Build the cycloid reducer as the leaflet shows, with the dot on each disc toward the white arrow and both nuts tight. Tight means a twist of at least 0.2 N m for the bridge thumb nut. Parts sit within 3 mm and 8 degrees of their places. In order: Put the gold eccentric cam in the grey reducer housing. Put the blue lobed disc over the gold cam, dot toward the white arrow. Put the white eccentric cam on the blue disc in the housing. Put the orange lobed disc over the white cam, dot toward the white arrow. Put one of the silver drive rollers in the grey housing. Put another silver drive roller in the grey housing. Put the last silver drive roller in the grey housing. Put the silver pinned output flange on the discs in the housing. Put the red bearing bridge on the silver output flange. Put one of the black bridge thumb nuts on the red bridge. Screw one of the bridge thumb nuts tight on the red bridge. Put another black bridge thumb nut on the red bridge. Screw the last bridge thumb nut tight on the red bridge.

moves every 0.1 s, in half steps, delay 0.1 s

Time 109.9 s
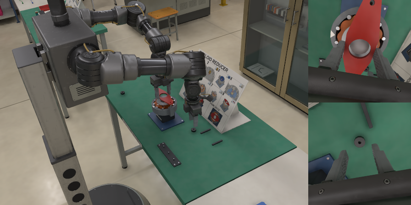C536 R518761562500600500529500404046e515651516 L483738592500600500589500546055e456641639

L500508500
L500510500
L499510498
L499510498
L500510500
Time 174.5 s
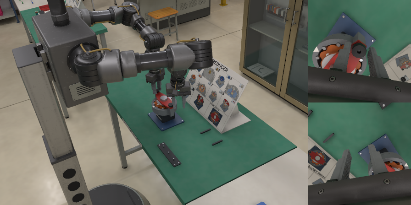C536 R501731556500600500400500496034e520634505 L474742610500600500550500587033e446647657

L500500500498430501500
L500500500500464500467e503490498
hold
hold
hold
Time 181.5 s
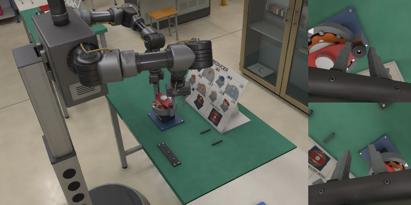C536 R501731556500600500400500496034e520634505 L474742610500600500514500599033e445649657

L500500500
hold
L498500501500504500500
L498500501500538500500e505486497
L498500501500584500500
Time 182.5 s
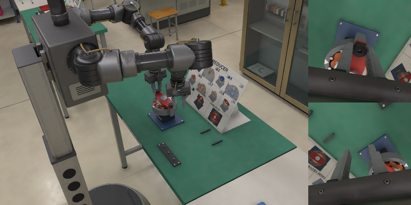C536 R501731556500600500400500496034e520634505 L474742609500600500590500543026e447644656

L499500503502624499500e510470489
L500500504502624499500
L502500503502622499500e510470486
L502500503502624499500
L502500503500624500500
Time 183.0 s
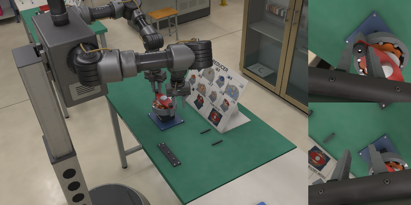C536 R501731556500600500400500495034e520634505 L474742609500600500581500441026e450637653

Re500502500 L502500503500624500500e505486492
L502500503499622498500e502496499
L504500502499622498500e498498501
L503500501499622498500e500500500
L503500501499624498500e500500500
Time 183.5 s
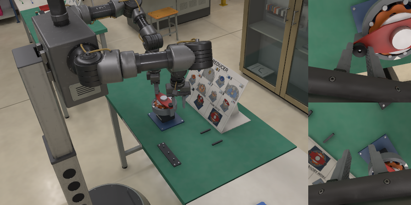C536 R501731556500600500400500495034e520634505 L474742610499600500486500401026e451634651

L503500501499624498500
L503500501499624498500e498502504
Re499502498 L503500501500622500500e497506507
L502500499500606500500e494512509
L502500499500582500500
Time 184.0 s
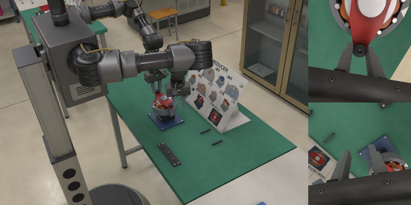C536 R501731556500600500400500495034e520634505 L474742610500600500407500465026e451634651

L502500499500558500500
L502500499500542500500
L502500499500530500500
L502500499500522500500
hold
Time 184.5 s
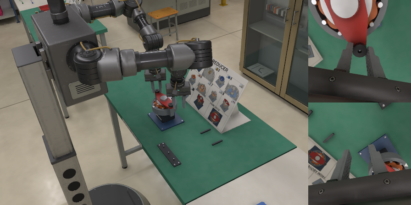C536 R501731556500600500400500495034e520634505 L474742610500600500400500505026e451633651

hold
L500500500500506500515
L502498499500508500509
L500484500
L498466501
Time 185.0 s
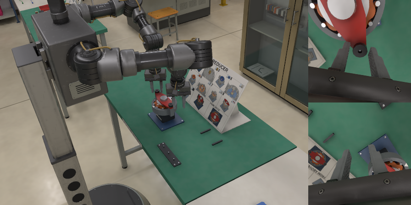C536 R501731556500600500400500496034e520634505 L474742610500600500401500510036e451633650

L492446510
L482436521500500500525
L463434547
L446442572
L437450584
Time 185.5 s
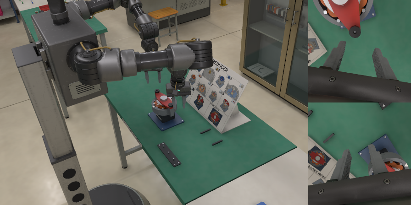C536 R501731556500600500400500496034e520634505 L469727616500600500401500511059e447622657

L439460580
L453474560
L468482539e461478536
L486490518e482486513
Le495494503
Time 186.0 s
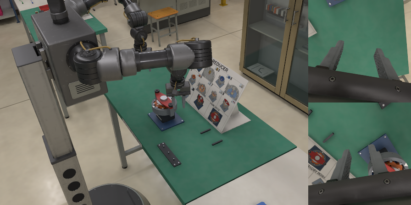C536 R501731556500600500400500495034e520634505 L457719632501600500401501511060e433613673

hold
hold
hold
hold
hold
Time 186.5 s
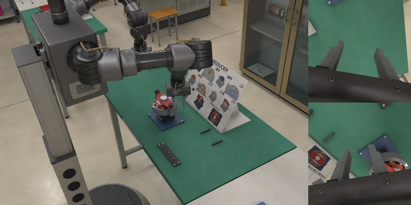C536 R501731556500600500400500496034e520634505 L457719632500600500401500511060e432613674

hold
hold
hold
hold
hold
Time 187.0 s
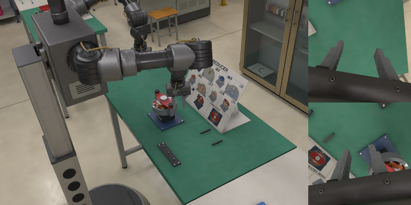C536 R501731556500600500400500496034e520634505 L457719632500600500401500511060e432613673

hold
hold
hold
hold
hold
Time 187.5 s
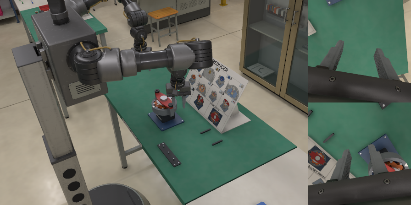C536 R501731556500600500400500496034e520634505 L457719632500600500401500511060e432613673

done
